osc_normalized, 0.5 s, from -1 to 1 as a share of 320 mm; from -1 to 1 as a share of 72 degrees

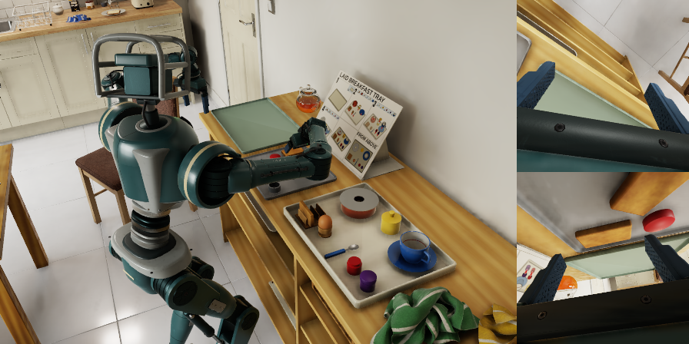R 627 -25 62, 28 62 -73, -91 41 -1, 97. L 420 332 215, 0 0 -100, -1 100 0, 110. Base. Camera -560 -1050 976, 57 61 -55, 70 -71 -6

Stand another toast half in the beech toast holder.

[0.048, 0.107, -0.040, 0.000, 0.000, 0.000, -0.76, 0.000, 0.000, 0.000, 0.000, 0.000, 0.000, -1.00, 0.000, 0.000, 0.000]
